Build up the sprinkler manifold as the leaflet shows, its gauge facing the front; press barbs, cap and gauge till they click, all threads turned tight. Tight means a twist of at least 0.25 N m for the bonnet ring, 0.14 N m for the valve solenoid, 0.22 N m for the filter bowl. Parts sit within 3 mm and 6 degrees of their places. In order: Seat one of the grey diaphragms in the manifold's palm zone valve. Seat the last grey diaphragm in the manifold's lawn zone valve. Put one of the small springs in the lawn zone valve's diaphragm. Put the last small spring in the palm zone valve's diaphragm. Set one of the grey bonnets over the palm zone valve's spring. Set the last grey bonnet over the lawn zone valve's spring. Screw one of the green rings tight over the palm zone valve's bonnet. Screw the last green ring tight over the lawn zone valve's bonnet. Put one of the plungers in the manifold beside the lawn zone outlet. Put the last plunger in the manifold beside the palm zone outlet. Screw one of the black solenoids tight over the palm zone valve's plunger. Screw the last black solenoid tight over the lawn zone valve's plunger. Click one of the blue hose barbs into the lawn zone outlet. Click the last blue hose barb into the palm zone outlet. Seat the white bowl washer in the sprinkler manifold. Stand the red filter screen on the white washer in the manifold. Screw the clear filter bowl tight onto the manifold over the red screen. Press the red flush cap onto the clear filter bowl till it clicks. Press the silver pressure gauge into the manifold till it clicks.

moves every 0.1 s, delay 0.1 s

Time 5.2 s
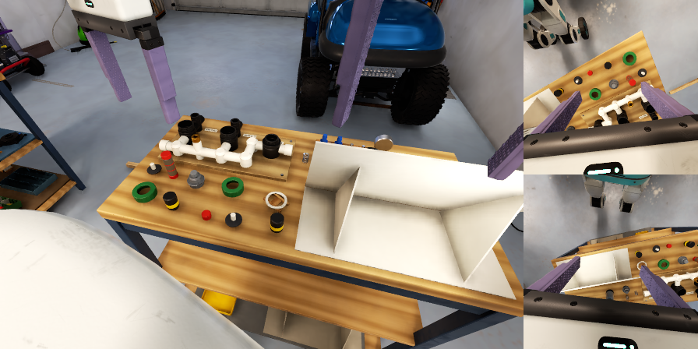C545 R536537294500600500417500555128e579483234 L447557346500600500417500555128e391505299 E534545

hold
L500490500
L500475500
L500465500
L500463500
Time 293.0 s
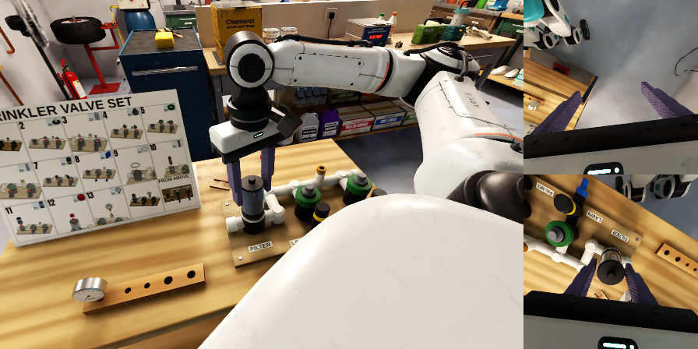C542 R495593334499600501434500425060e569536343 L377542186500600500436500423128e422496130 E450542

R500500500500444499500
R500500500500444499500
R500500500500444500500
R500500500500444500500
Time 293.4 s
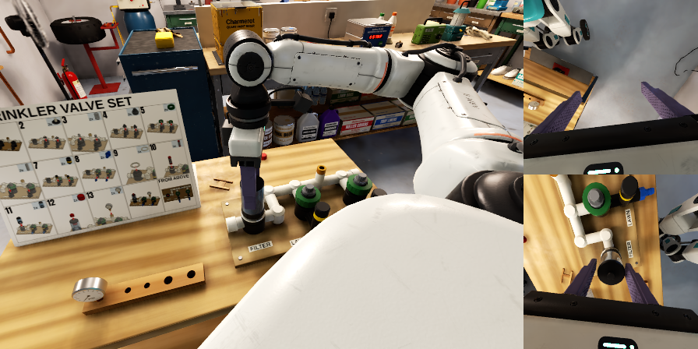C542 R495593334500600500503500400060e569537343 L377542186500600500436500423128e422496130 E450542

R501501500501444500500e500497499
R500500500501444500500
R500500500500443500500
R500500500500443500500
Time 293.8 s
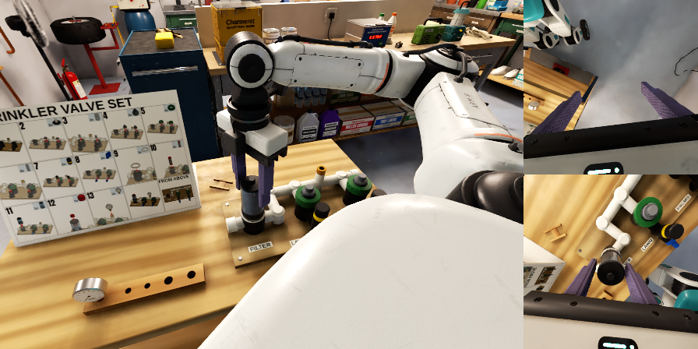C542 R495594334500600500578501437060e569537343 L377542186500600500436500423128e422496130 E450542

R500500500500444500500
R500500500501444500500
R500500500501444500500
R500500500500444499500e500499500
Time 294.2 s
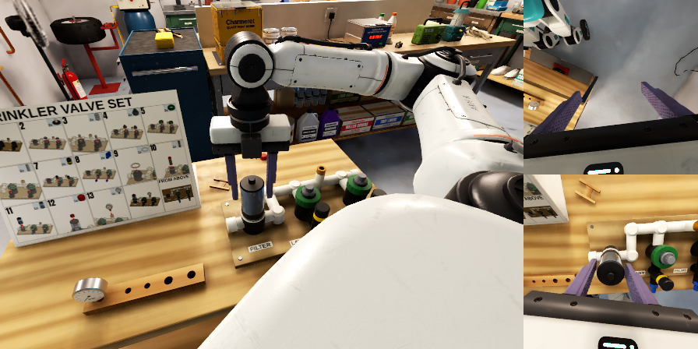C542 R495594334500600501598500519060e569538343 L377542186500600500436500423128e422496130 E450542

R500500500500444499500
R500500500500447500500
R500500500500467500500
hold
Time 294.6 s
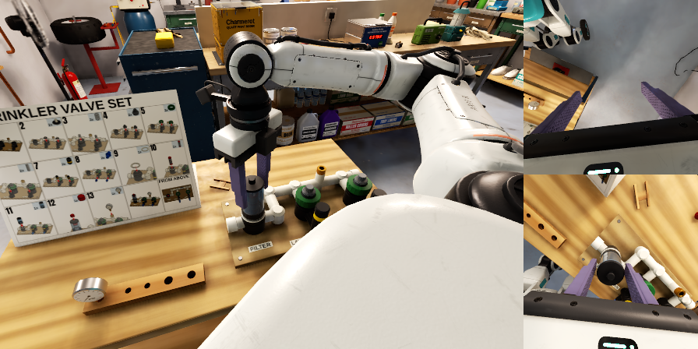C542 R495594334500600500555500583060e569538343 L377542186500600500436500423128e422496130 E450542

hold
hold
R500500500500500500460
R500500500500500500460
R500500500500500500460
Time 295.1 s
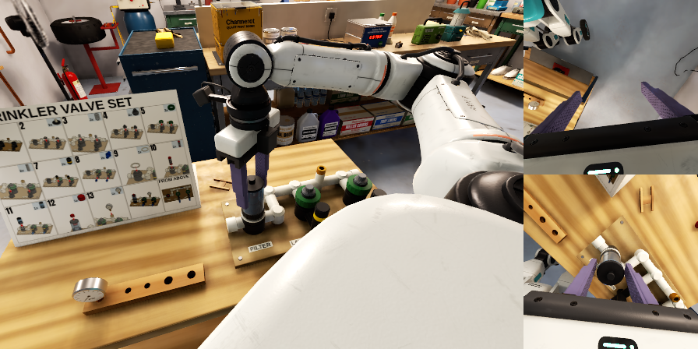C542 R495594334500600501552499585060e568538344 L377542186500600500436500423128e422496130 E450542

hold
R500500500500500500460
R500500500500500500490
R500500500500513500490
R500500500500536500490
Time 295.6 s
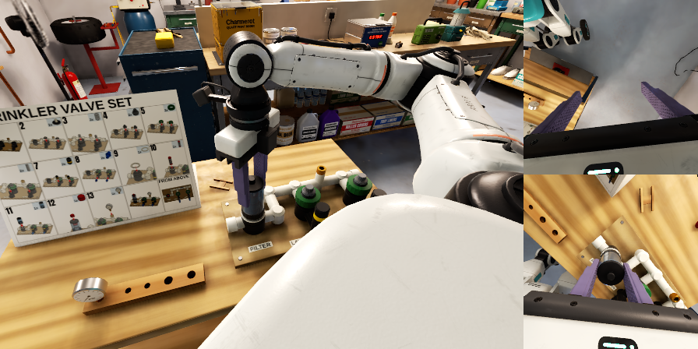C542 R495594334500600501552500585049e568538344 L377542186500600500436500423128e422496130 E450542

R500500500500551500500e502496499
R500500500500556501500
R500500500500557501500
R500500500500556501500
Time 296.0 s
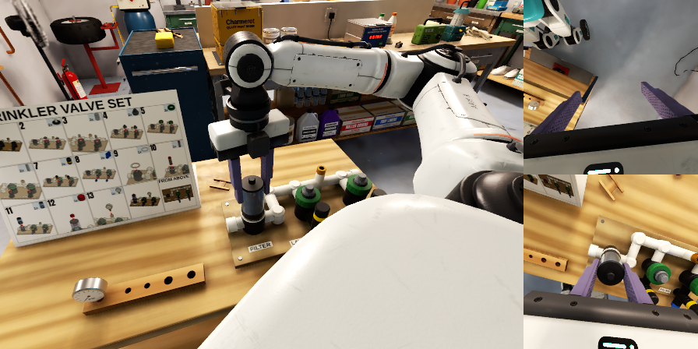C542 R495594334500600500594500533049e569537343 L377542186500600500436500423128e422496130 E450542

R500500500500556501500
R500500500500557501500
R500500500500557501500
R499500500500556501500e501497499
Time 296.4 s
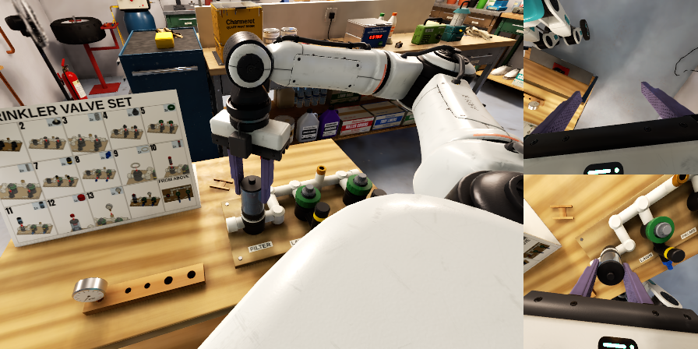C542 R495594334500600500580500440049e569538343 L377542186500600500436500423128e422496130 E450542

R499500500501556501500
R499500501501556501500
R499500501501556501500
R499500501501557501500
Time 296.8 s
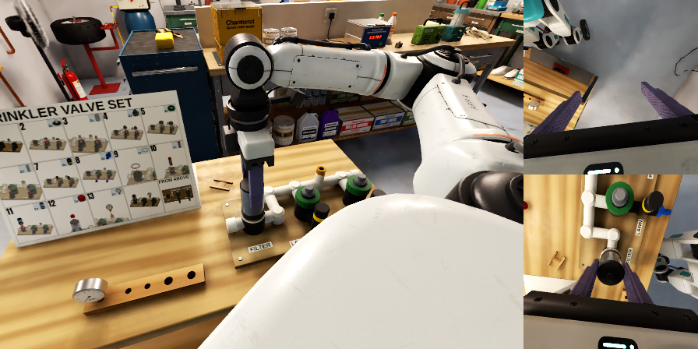C542 R495594334500600500518500402049e569538343 L377542186500600500436500423128e422496130 E450542

R499500501501557501500e501498499
R499500501501556500500
R499500501501556500500
R499500501501557500500
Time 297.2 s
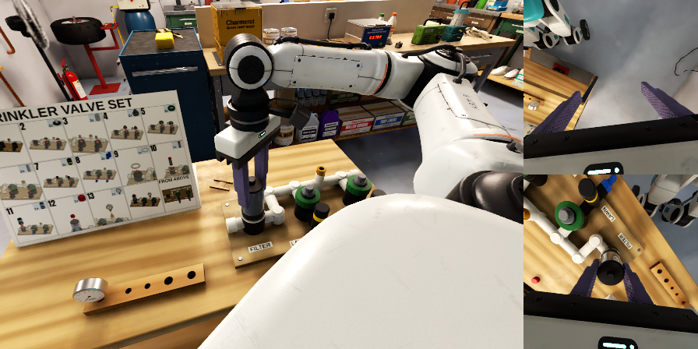C542 R495594334500600500437500423049e569537343 L377542186500600500436500423128e422496130 E450542

R500500501501557500500e501497499
R500500501501556500500
R500500501501556500500
R500500501501556500500
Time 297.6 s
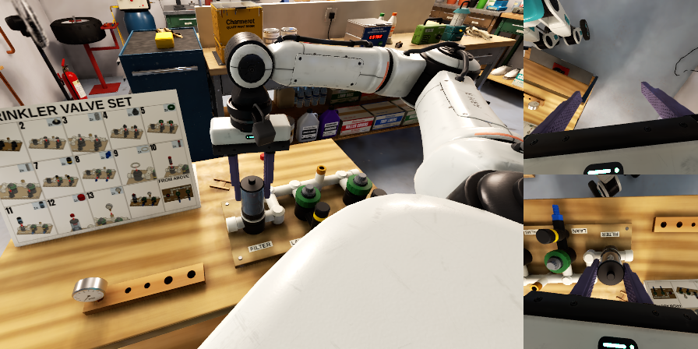C542 R495594334500600500400500498049e569536343 L377542186500600500436500423128e422496130 E450542

R500500501501544500500
R500500501501521500500
hold
hold
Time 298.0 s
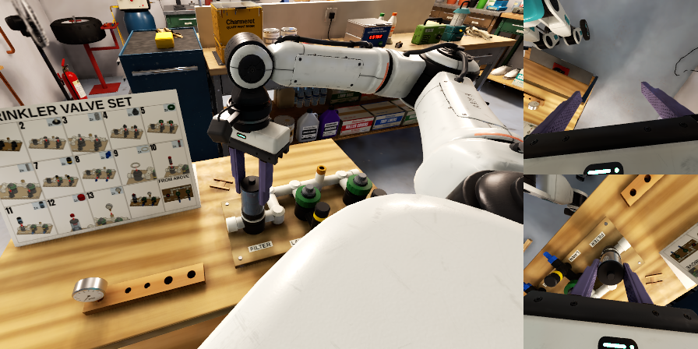C542 R495594334500600500417500556049e569537343 L377542186500600500436500423128e422496130 E450542

R500500501501500500511
hold
hold
hold
hold
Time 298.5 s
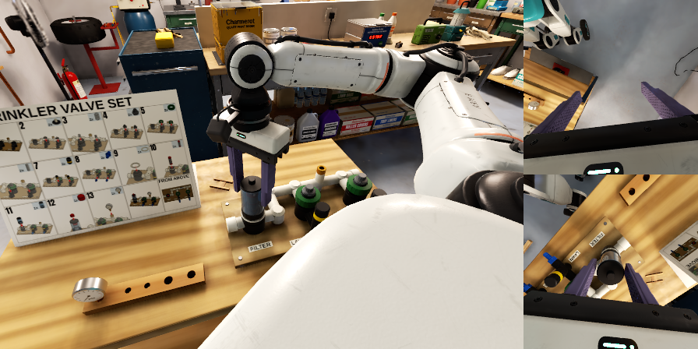C542 R495594334500600501418499557060e569537343 L377542186500600500436500423128e422496130 E450542

hold
R500500500500496500500
R500500500500476500500
R500500500500454499500e501497500
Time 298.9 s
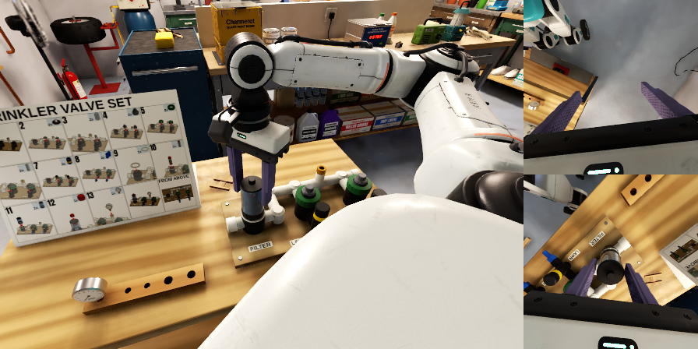C542 R495594334499600501414499550060e569537343 L377542186500600500436500423128e422496130 E450542

R500500500500445499500
R500500500500444500500
R500501500500444500500
R500500500500443500500
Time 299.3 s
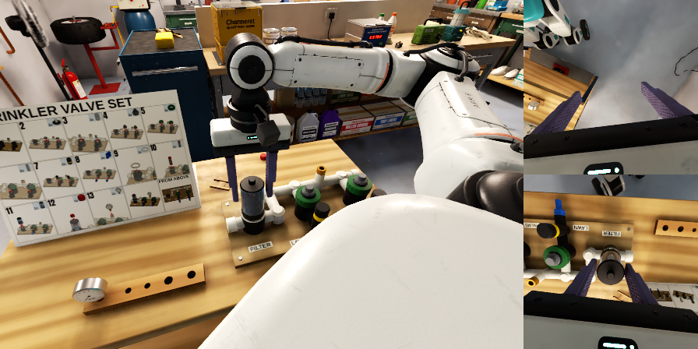C542 R495594334499600500408500460060e569537343 L377542186500600500436500423128e422496130 E450542

R500500500500443499500
R500500500501444499500
R500500500501444500500e500497499
R500500500500443500500
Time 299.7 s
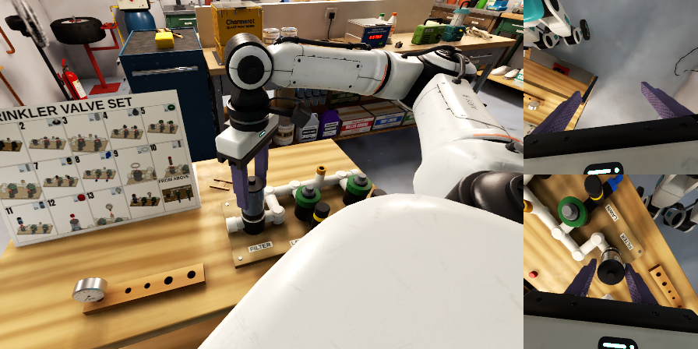C542 R495594334500600501471501404060e569537343 L377542186500600500436500423128e422496130 E450542

R500499500500443500500
R500500500500444500500
R500500500500444500500
R500500500501444500500
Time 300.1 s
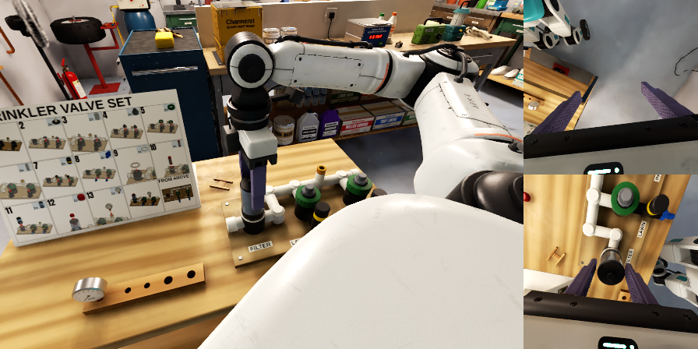C542 R495594334499600500554500416060e569537343 L377542186500600500436500423128e422496130 E450542

R500500500501444499500
R500500500500443499500e501497500
R500500500500443500500
R500500500500444500500
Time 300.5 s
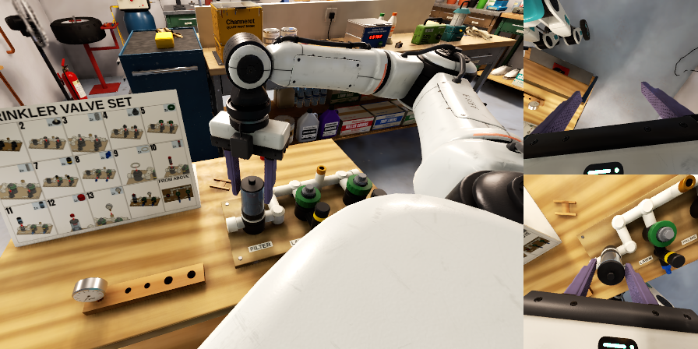C542 R495594334500600500597500477060e569537343 L377542186500600500436500423128e422496130 E450542

R500501500500444500500
R500500501500444500500
R500500500500444500500
R500500500500447500500
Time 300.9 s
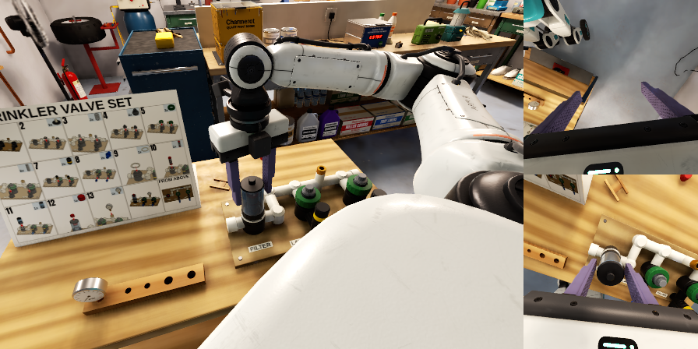C542 R495594334500600500581500559060e569538343 L377542186500600500436500423128e422496130 E450542

R500500500500467500500
R500500500500489500500
hold
hold
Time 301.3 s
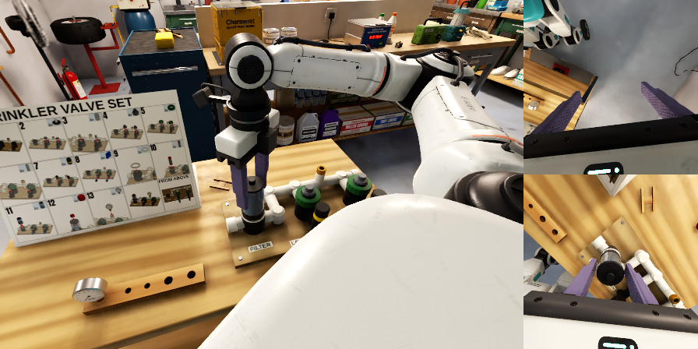C542 R495594334500600500551500586060e569538344 L377542186500600500436500423128e422496130 E450542

R500500500500501500460
R500500500500500500460
R500500500500500500460
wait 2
R501500500500500500490
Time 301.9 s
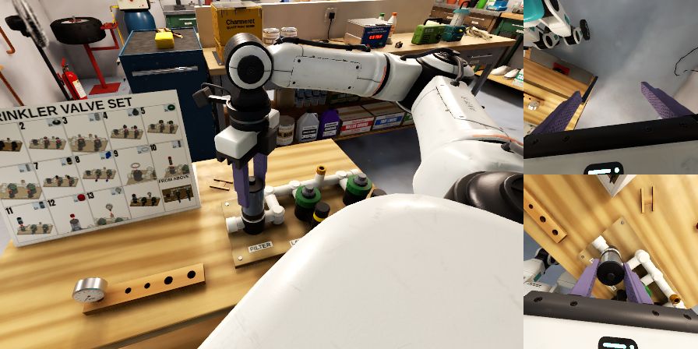C542 R495594334500600500552500586049e569538344 L377542186500600500436500423128e422496130 E450542

R501500500500513500490e501497499
R501500500500536500490
R501500500500551500500
R500500500500556500500
